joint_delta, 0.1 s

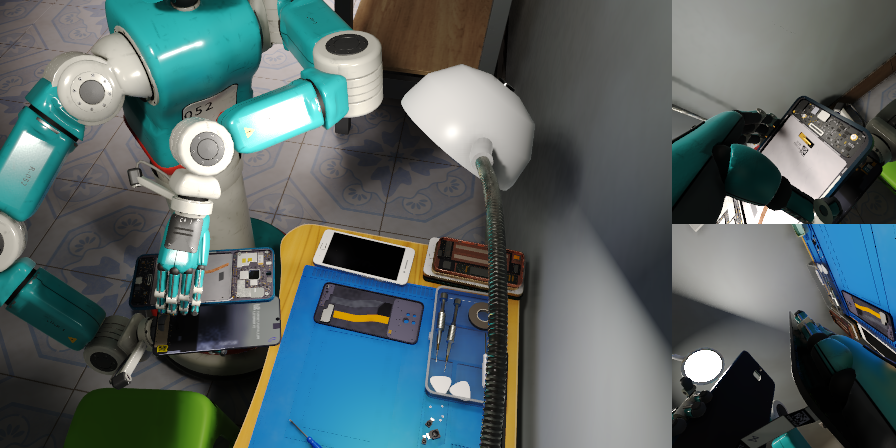R joints 41 63 -71 89 38 68 -162, 369 -174 170, 29 37 88, 52 72 -47, 19, tips 37 69 49, 18 95 64, 2 101 67, -12 96 64, -26 82 55. L joints 114 -6 -90 92 65 -60 67, 344 -186 222, -7 -18 -98, -74 67 -7, 63, tips 17 11 77, 14 -70 80, 2 -66 85, -9 -65 81, -24 -81 57. Torso joints 53. Camera 756 -271 782, -50 39 -77, 62 79 0

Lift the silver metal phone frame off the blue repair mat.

R500500500500500500500501t500500500i500500500m500500500r500500500l500500501 L494500494500492504501491t494496500i500511502m501509500r501509501l500501501
